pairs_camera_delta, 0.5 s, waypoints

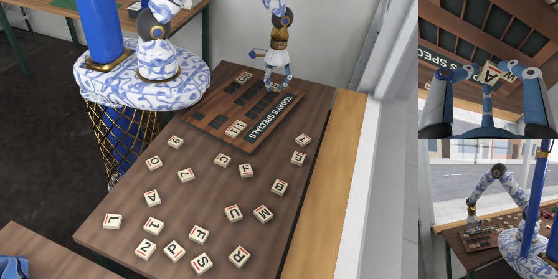R 245 -209 1247, -1 80 60, 66 -44 61, 42, tips 0 -27 145, 28 14 146, -26 12 146. Base. Camera 777, 0 -72 -69

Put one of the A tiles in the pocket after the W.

position x=+5 y=-6 z=+7 rotation rx=+0.0 ry=-2.5 rz=-3.1 grip=-14 thumb thumb_x=+0 thumb_y=+0 thumb_z=+0 index index_x=-6 index_y=-1 index_z=-1 middle middle_x=+6 middle_y=-1 middle_z=-1
